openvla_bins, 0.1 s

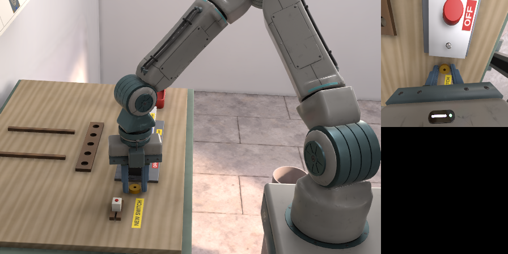R -123 130 1289, -5 87 50, 98 -4 17, 30. Base. Camera 1661, 5 -87 -50

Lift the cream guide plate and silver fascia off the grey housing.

129 119 123 128 128 128 70 128 128 128
